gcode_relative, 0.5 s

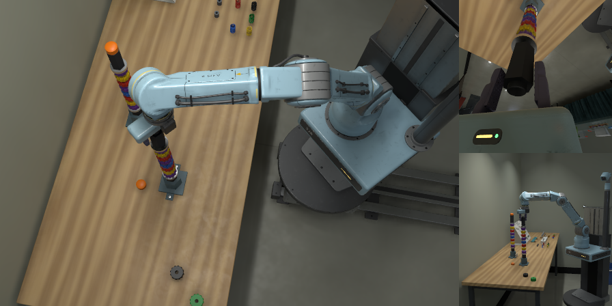R 608 -189 1126, 1 1 -100, -100 -6 -1, 47. Base. Camera 760 268 2211, -21 -27 -94, -80 60 1

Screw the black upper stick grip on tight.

G91 G1 X12.0 Y-15.4 Z1.0 A-1.0 B0.3 C56.8 S46.6
